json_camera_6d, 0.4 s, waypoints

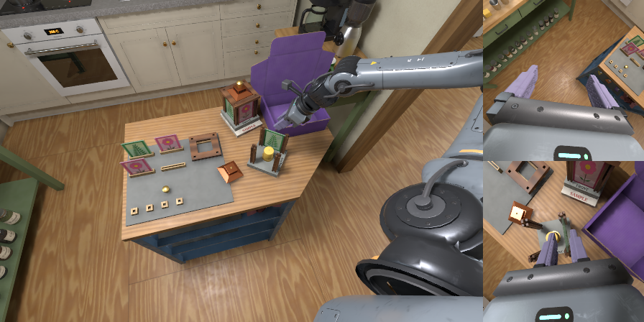R 140 -138 795, -45 27 85, 42 -78 47, 26. L -453 362 151, -50 5 87, 65 -64 41, 94. Base. Head -54 59. Camera 804, 0 -52 -86
{"right": {"position": [0.140, -0.138, 0.795], "rotation": [-0.791, -0.565, -0.237, 0.418, -0.780, 0.465], "gripper": 0.026}, "left": {"position": [-0.453, 0.362, 0.151], "rotation": [-0.574, -0.768, -0.286, 0.652, -0.639, 0.408], "gripper": 0.094}, "base": [0.000, 0.000, 0.000], "head": [-0.941, 1.029]}

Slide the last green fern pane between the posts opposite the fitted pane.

{"right": {"position": [0.140, -0.138, 0.796], "rotation": [-0.795, -0.558, -0.237, 0.407, -0.782, 0.472], "gripper": 0.026}, "left": {"position": [-0.453, 0.362, 0.151], "rotation": [-0.574, -0.768, -0.286, 0.652, -0.639, 0.408], "gripper": 0.094}, "base": [0.018, 0.019, 0.015], "head": [-0.940, 1.029]}
